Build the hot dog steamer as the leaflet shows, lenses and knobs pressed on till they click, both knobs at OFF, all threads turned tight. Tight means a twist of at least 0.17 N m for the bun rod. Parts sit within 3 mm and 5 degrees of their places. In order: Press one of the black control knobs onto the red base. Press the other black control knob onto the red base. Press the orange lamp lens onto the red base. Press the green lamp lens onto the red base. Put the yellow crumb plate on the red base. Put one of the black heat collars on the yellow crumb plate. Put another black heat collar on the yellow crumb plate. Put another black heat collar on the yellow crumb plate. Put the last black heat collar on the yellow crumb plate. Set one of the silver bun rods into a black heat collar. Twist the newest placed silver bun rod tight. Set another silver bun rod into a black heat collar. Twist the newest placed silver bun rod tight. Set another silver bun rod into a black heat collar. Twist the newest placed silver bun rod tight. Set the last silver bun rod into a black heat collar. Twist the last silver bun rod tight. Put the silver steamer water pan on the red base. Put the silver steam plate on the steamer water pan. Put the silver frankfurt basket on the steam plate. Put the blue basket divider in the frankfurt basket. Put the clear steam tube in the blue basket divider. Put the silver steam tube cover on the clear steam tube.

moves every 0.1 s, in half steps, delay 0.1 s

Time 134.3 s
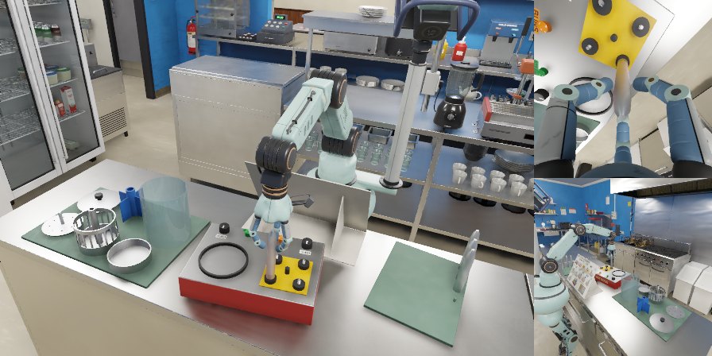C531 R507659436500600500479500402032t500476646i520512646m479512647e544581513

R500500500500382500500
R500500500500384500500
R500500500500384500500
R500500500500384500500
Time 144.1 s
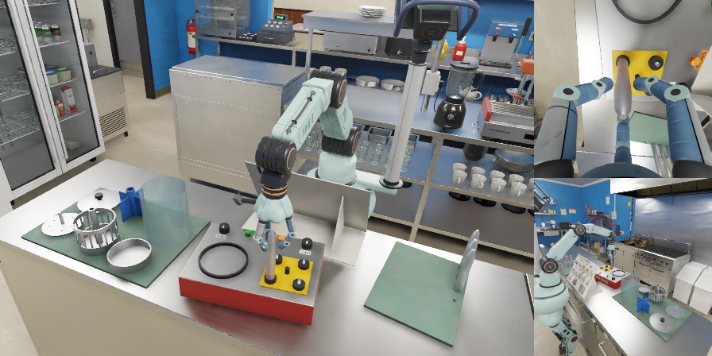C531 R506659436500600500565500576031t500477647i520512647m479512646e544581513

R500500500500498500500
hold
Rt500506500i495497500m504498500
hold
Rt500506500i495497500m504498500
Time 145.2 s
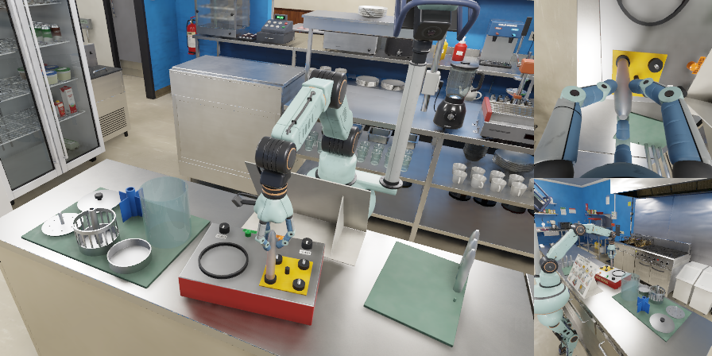C531 R506659436500600500563500578018t500483647i515509647m485509646e544581513

R502498501500534500500
R502498501500566500500m517489489
R502500501500592500500
R502500501500608500500t500518491i478488486m519488488
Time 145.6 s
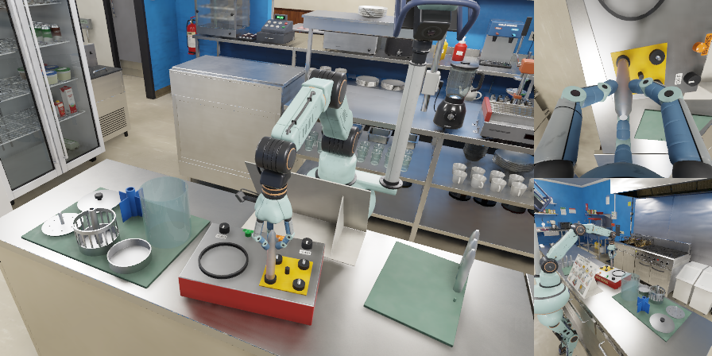C531 R506659436500600500586500552018t500484647i515508647m485509646e544581513

R502500501500614500500t500520490i476487484m521486486
R502500501500618500500t500522488i474485482m524485484
R501500498500616500500m524485483
R501500498500614500500t500521488
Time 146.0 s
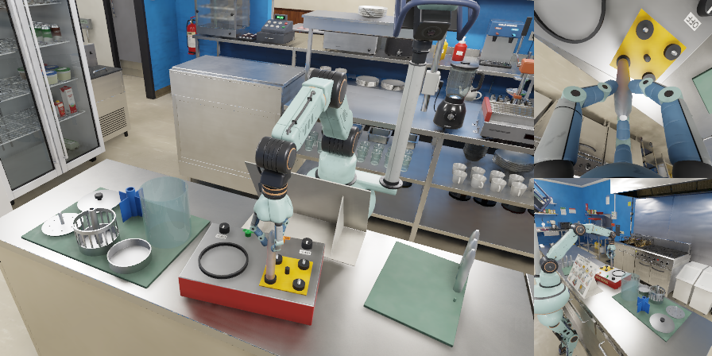C531 R506659436500600500595500470017t500484647i514508646m485509646e544580513

R501500498500616500500i474486482
R501500498500618500500
R501500498500618500500
R500500500498614499500
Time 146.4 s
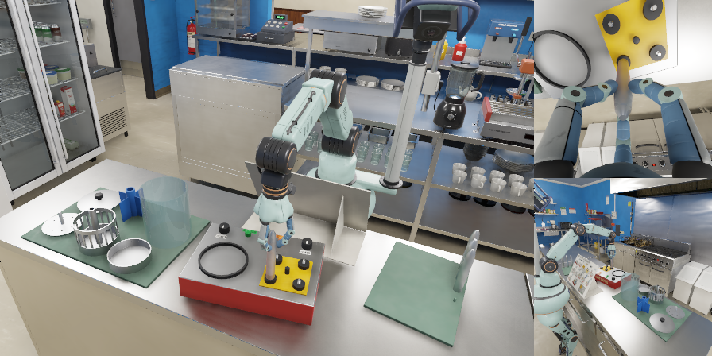C531 R507660436500600500538501407017t500484646i514508646m485509646e544581513

R500500500498616499500
R500500500500618500500
R499500497500616500500
R498500499500616500500
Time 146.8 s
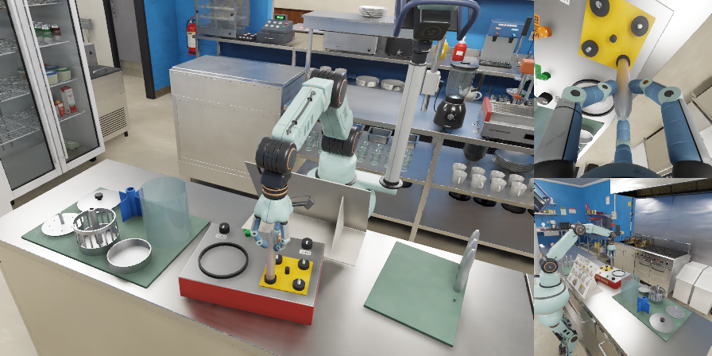C531 R507660436500600500454500411017t500484646i514508646m485509646e544581513

R500500500500616500500
R500500500500616500500
R500500500500616500500
R500500500500616500500
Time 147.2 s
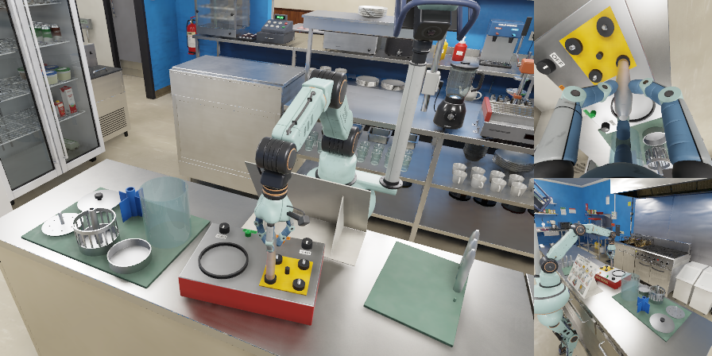C531 R507660436500600500402500478017t500484646i514508646m485509646e544581513

R500500500500616500500
R499500502500618500500
R499500502500618500500
R499500502500616500500m523484483
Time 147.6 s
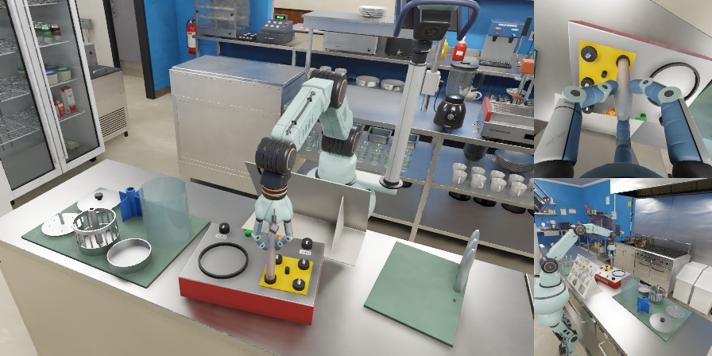C531 R507660436500600500420500560017t500484646i514508646m485509646e544581513

R499500502500618500500
R500500500502614501500
R502500501502604501500
R502500501500582500500
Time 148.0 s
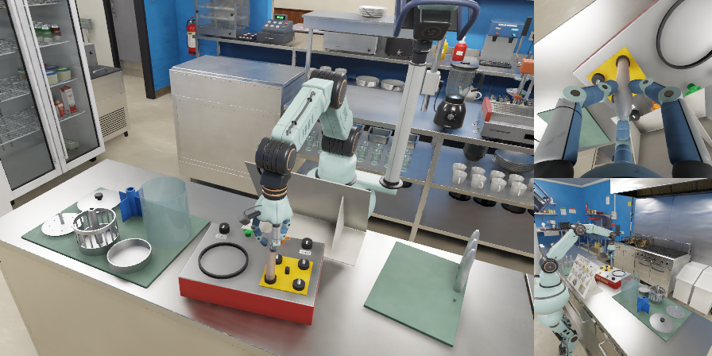C531 R506660436500600500493500600017t500484646i514508646m485509646e544581513

R502500501500548500500
hold
hold
hold
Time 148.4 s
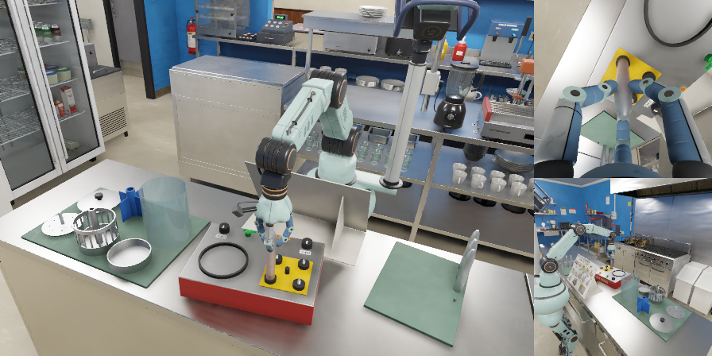C531 R506660436499600500523500597018t500483647i515508646m485509646e544581513

Rt500511495i486493493m512491493
Rt500501500i499500500m501500500
Rt500498500i502501500m498501500
R500500500t500496500i503502500m497502500
R500500500t500494499i505503499m495503500
Rt500494499m495503500
Rt500497500i503502500m498501500
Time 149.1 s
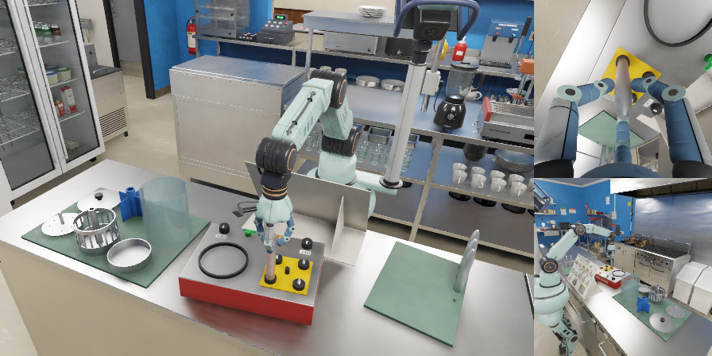C531 R507660436500600500522500598028t500478646i519511646m481511646e544581513

hold
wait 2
R500500500500484500500
R500502500500454500500
R500502500500426500500
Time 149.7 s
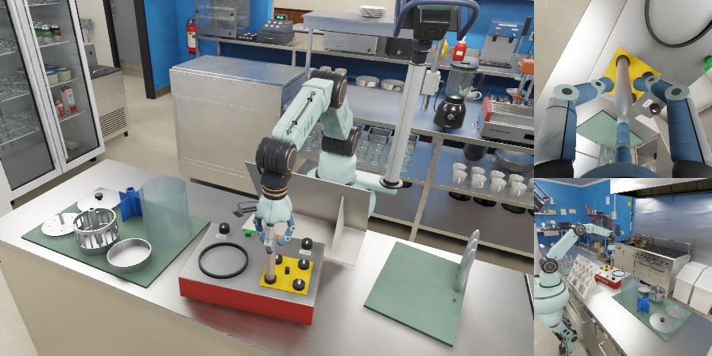C531 R507660436500600500517500598032t500476647i521512646m480512646e544581513

R500502500500406500500
R500500500500398500500
R500500500501396498500
R500500500501394498500
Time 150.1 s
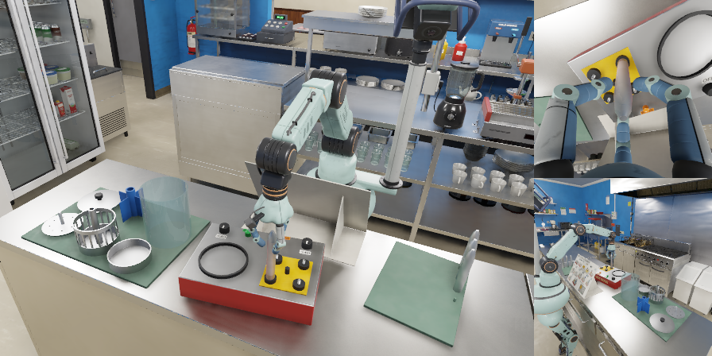C531 R507660436499600500455500589032t500476647i521512646m480512646e544581513

R500500500498392499500
R500498500498392499500
R502498501500394500500
R500500500500394500500
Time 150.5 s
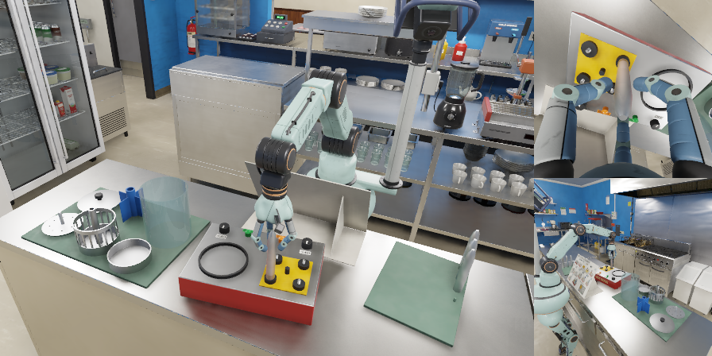C531 R507660436500600500404500529032t500476647i521512646m480512646e544581513

R500500500500394500500
R500502500500392500500
R500500500500394500500
R500500500500392500500
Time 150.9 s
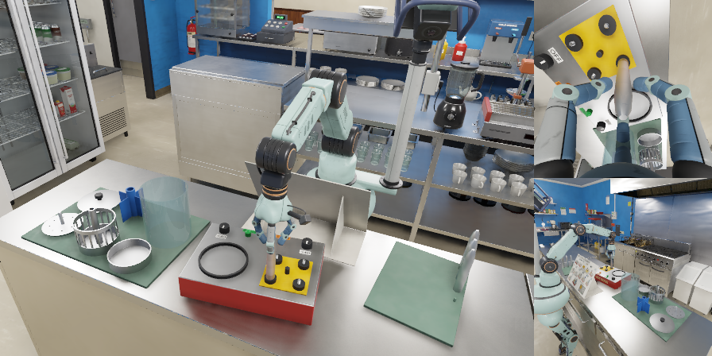C531 R507660436500600500412500453032t500476647i521512646m480512646e544581513

R500500500500394500500
R500500500500392500500
R500500500500392500500
R500500500500402500500
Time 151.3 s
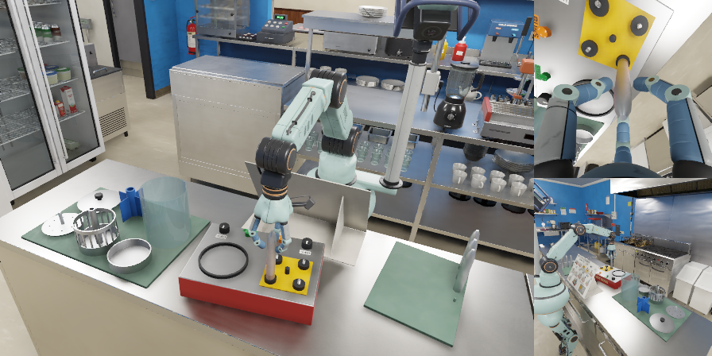C531 R507660436500600500473500404032t500476647i521512646m480512646e544581513

R500500500500414500500
R500500500500440500500
R500500500500470500500
hold
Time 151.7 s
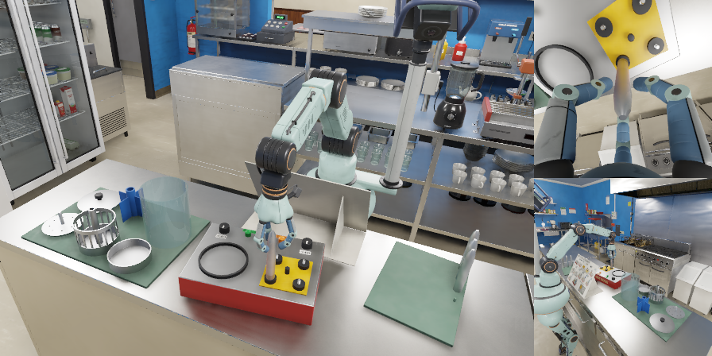C531 R507660436500600500534500406032t500476647i521512646m480512646e544581513

hold
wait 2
R500502500
hold
hold
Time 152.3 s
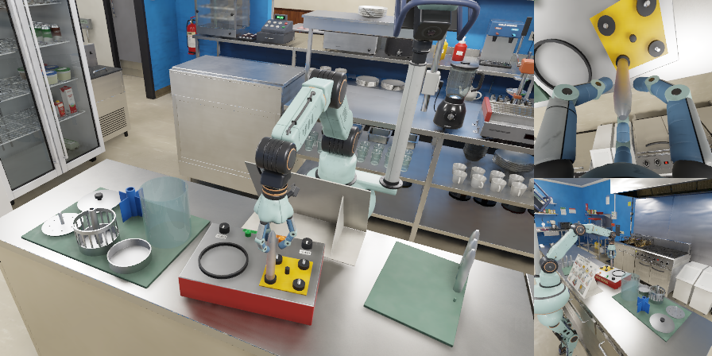C531 R507660436500600500538500407032t500476647i521512646m480512646e544581513

hold
Rt500505500i496498500m503498500
hold
Rt500505500i496498500m503498501
Rt500505500i496498500m503498500
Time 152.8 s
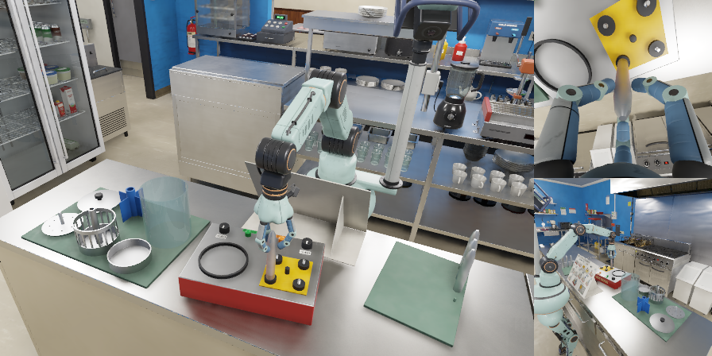C531 R507660436500600500538500407025t500480647i518510646m482511646e544581513

Rt500505500i496498500m504498500
Rt500500499i496497500m504497500
Rt500507496i493495496m507496496
Rt500519490i479487486m521487486
Rt500529483i468482474m532481474
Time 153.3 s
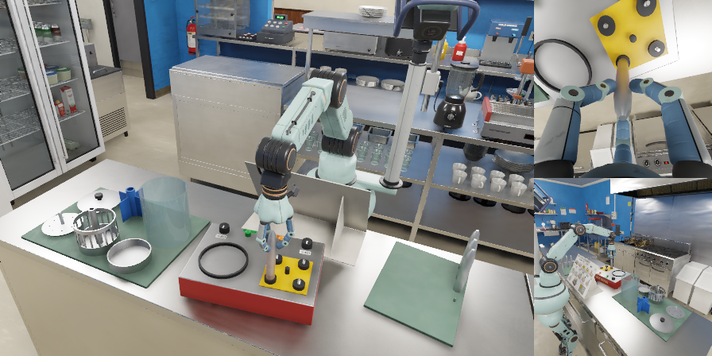C531 R507660436500600500538500407020t500482647i515509647m484509647e544581513

Rt500531480i466481470m535480470
R500500500500516500500t500530481m534480471
R500498500500542500500i466480471
R501498498500568500500
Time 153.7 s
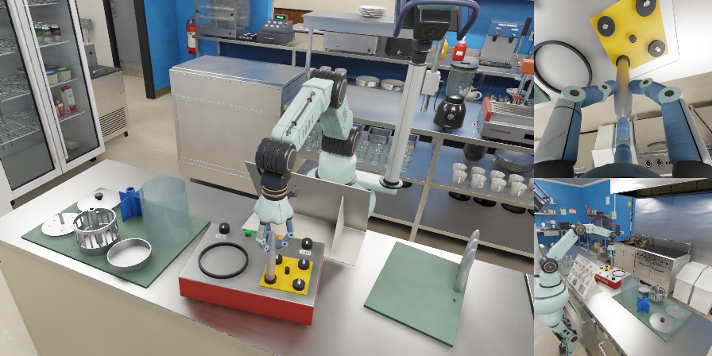C531 R507660436500600500533500406017t500484646i514508646m485509646e544581513

R501498498500586500500
R500498500500594500500
R500498500500596500500
R500498500500600500500
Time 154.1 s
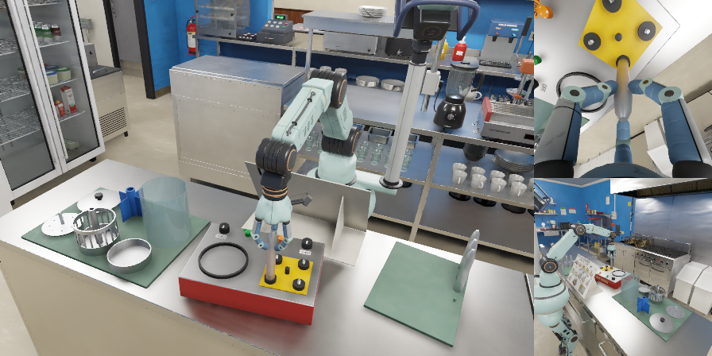C531 R507660436500600500475500403017t500484646i514508646m485509646e544581513

R500498500500598500500
R500498500500598500500
R500500500500596500500
R500500500500598500500
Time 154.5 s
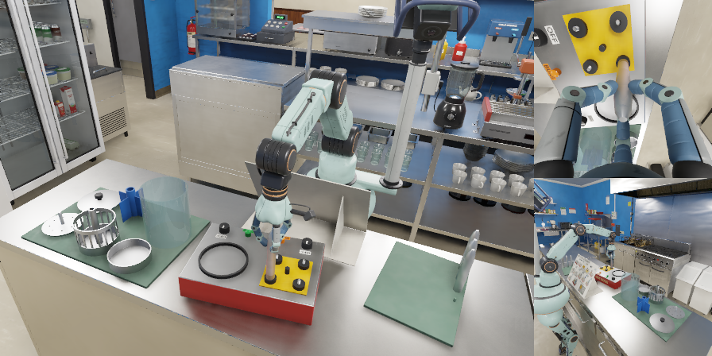C531 R507660436500600500417500445017t500484646i514508646m485509646e544581513

R499498502500598500500
R499498502500594500500
R500500500500582500500
R500500500500568500500
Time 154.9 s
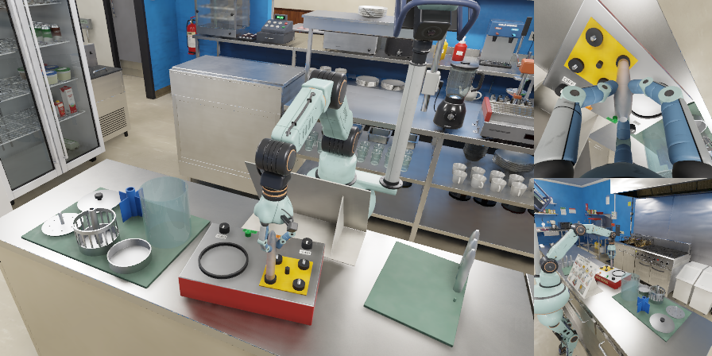C531 R507660436500600500401500513017t500484646i515507646m486510646e544581513

R500498500500560500500i465482471m532478472
R500498500500552500500
R500500500500546500500i463484471m530476472
R500500500500538500500
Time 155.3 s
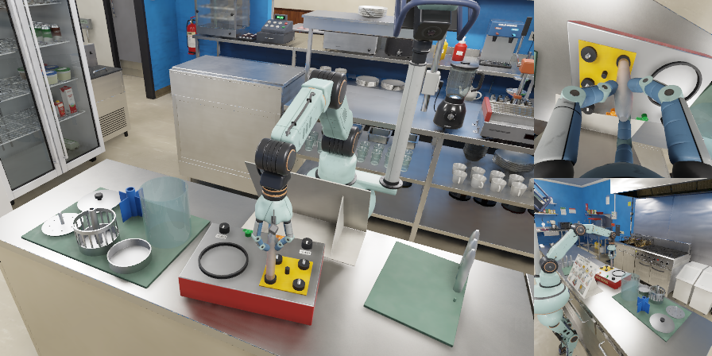C531 R507660436500600500417500556017t500484646i516506646m488511645e544581513

R498500499502534501500
R498498499502528501500i462486470m529475472
R500498500500522500500
R500500500500516500500
